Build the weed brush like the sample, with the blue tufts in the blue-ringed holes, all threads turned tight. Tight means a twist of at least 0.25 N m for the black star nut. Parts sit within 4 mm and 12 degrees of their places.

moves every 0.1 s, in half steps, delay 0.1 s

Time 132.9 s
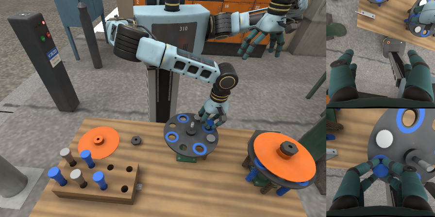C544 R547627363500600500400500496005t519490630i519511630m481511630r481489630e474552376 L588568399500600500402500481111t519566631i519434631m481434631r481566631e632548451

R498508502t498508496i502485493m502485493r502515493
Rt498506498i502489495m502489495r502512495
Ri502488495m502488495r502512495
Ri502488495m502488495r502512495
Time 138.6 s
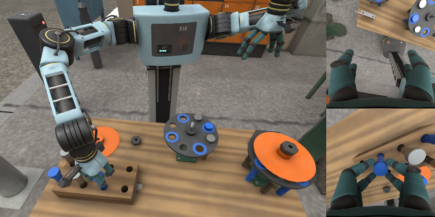C544 R447635312500600500411500546019t518482630i519517629m481516630r481483630e416558380 L587568399500600500402500481111t519566631i519434631m481434631r481566631e632548451

Rt500502502i500499502m500498502r500501502
Ri500504502m500499502r500498502
R500498502t500499500i500499500m500500501r500501500
Rt500506497i500490496m500490495r500511496
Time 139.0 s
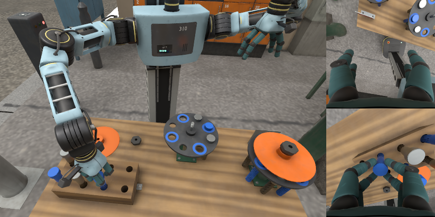C544 R447634312500600500411500547017t518484631i519517631m481514631r481484631e416558380 L587568400500600500402500481111t519566631i519434631m481434631r481566631e632548451

Rt500511494i500481491m500482490r500519491
Rt500511495i500482492m500482491
R500484502t500513495i500482492m500484492r500516493
R500458502m500485493r500514494
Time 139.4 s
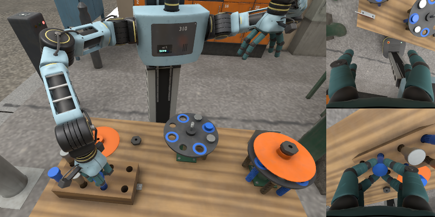C544 R447635312500600500411500546011t519486629i519513629m481509628r481490628e416558380 L587568399500600500402500481111t519566631i519434631m481434631r481566631e632548451

R500424502r500513494
R500390502i500481492r500512495
R509372511500502500500
R524368526502506500500e499446514
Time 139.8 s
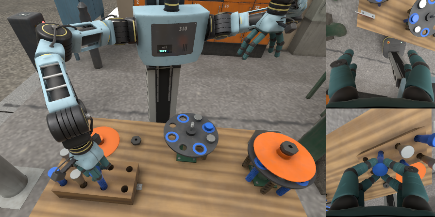C544 R447622312500600499412501547011t520486629i519513629m481507628r481491629e415554381 L587568399500600500402500481111t519566631i519434631m481434631r481566631e632548451

R548384546502510500500
R572412566502514500500i500482492m500488494
R592438582500518500500
R603454591502520500500
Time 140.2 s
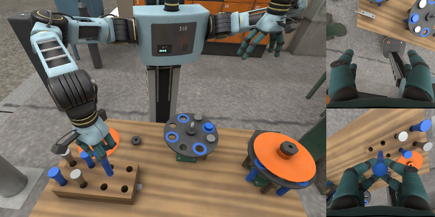C544 R455605319501600499414501552011t520486629i519513630m481507628r481492629e414546384 L587568399500600500402500481111t519566631i519434631m481434631r481566631e632548451

R607462597502522500500
R607464599502522500500e522464502
R609466598502524500500e530460499
R609468598502524500500e538460497
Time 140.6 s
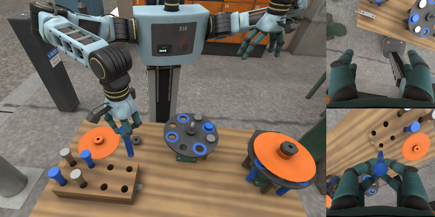C544 R473598334500600499421501561011t520486629i519513630m481507628r481492629e415541385 L587568399500600500402500481111t519566631i519434631m481434631r481566631e632548451

R609470598502522500500e546462494
R609472598502522498500t499513494i501482491m501488494r501511495e552462493
R609472598502522498500
R609476598502522498500
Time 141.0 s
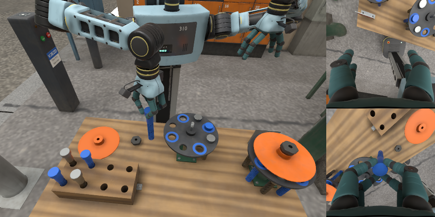C544 R490593349500600499429500571011t520486629i519513630m481507628r481492629e421534385 L587568399500600500402500481111t519566631i519434631m481434631r481566631e632548451

R610478600502522498500
R610484600502524500500
R607488599502522500500i501481491m501488494r501510495
R605492595502522498500e591466504
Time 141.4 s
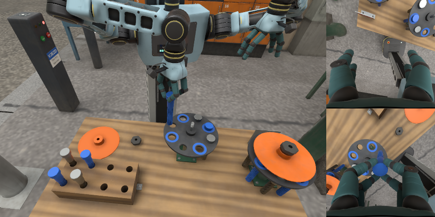C544 R508590365500600499439500579011t520486629i519513630m481507628r481492629e433528384 L587568399500600500402500481111t519566631i519434631m481434631r481566631e632548451

R586506579502518498500i501481491m501488494r501510495
R555522551i501481491m501488494r501510496
R524528526
Ri501481491m501488494r501510496
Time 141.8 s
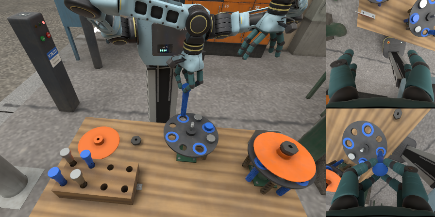C544 R521591376499600500446500584011t520486629i519513630m481507628r481491629e445523385 L588568400500600500402500481111t519566631i519434631m481434631r481566631e632548451

R500510504i501481491m501488494r501510495
Ri501481491m501488494r501510496
Ri501481491m501488494r501510496
Ri501481491m501488494r501510496
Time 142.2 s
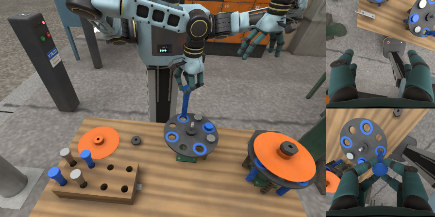C544 R522593376500600500447500585011t520486629i519513630m481507628r481491629e447524384 L587568399500600500402500481111t519566631i519434631m481434631r481566631e632548451

R496502502i501481491m501488494r502510496
R496510502i501481491m502488494r502510496
R494522503i502481492m502488495r502510496
R496536502t498514494i502481492m502488495r502509496
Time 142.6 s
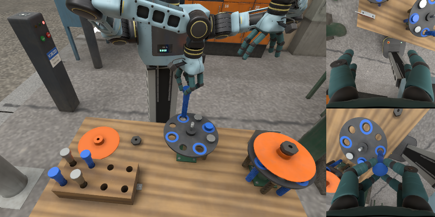C544 R522594377500600500447500585011t520486629i519513630m481507628r481492629e447524384 L588568399500600500402500481111t519566631i519434631m481434631r481566631e632548451

R498552502i502481491m502488494r502509496
R498574502t499513494i502481491m502488494r502509496
R498594502i502481491m502488494r502509496
R498610502i502481491m502488494r502509496
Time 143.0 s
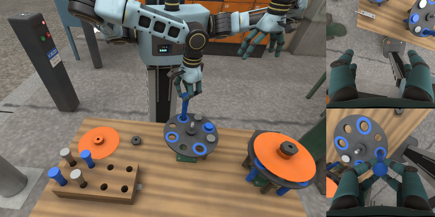C544 R522603377500600500447500585011t519486629i519513630m481507629r481491629e448527382 L588568400500600500402500481111t519566631i519434631m481434631r481566631e632548451

R500616504i502481491m502488494r502509496
R500608504i502481491m502488494r502509496e532536481
R498594504i502481491m502488494r502509497
R498570504i502481491m502488494r502509497
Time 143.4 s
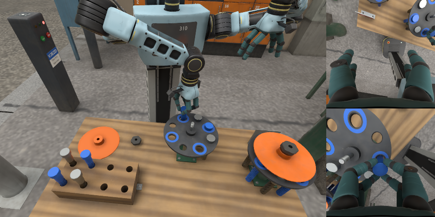C544 R522622377500600501447499585011t519486629i519513630m481507629r481491629e452533378 L588568399500600500402500481111t519566631i519434631m481434631r481566631e632548451

R498550502i502481491m502488494r502509496
R498528502i502481491m502488494r502509496
R496514502i502481491m502488494r502509496
Ri502481491m502488494r502509496
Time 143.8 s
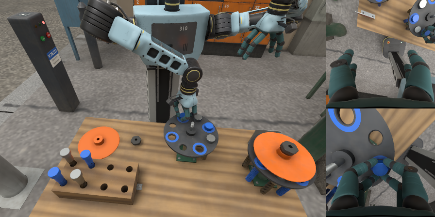C544 R522630377500600500447500585011t519486629i519513630m481507629r481492629e456537377 L588568399500600500402500481111t519566631i519434631m481434631r481566631e632548451

Ri502481491m502488494r502509496
Ri502481490m502488493r502508496
Ri502481490m502488493r502508496
Ri502481491m502488494r502508497
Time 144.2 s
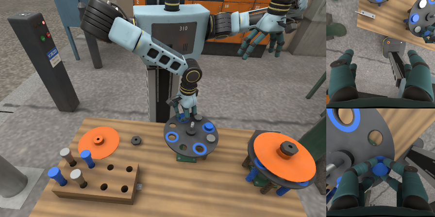C544 R522630377500600500447500585011t519486629i519513630m481507628r481491629e456537377 L588568400500600500402500481111t519566631i519434631m481434631r481566631e632548451

Rt498514493i502481491m502488494r502509496
R496498500i502481491m502489494r502509496
Ri502481491m502488494r502509496
Ri502482491m502488494r502508497
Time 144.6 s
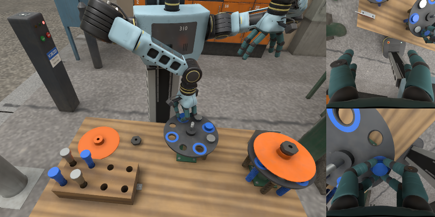C544 R522630377500600500447500585011t519486629i519513629m481507628r481491629e456537377 L588568399500600500402500481111t519566631i519434631m481434631r481566631e632548451

R498500500i502482491m502488494r502508497
Ri502481491m502488494r503508497
Ri502481492m502488494r503508497
Ri502482492m502488494r503508497
Rt500507497i501490496m501494497r501504498
Rt500499500i500500499m500499500r500499500
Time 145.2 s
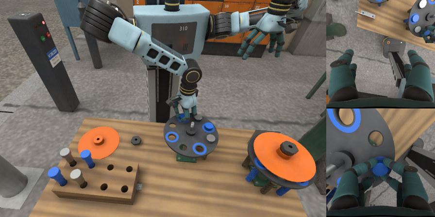C544 R522630377500600500447500585011t519486629i519513630m481507629r481491629e455537376 L588568399500600500402500481111t519566631i519434631m481434631r481566631e632548451

Rt500498500i500502500m500502500r500498500
Rt499496500i500504500m500504500r500496500
Rt499497500i500504500m500505500r500495500
hold
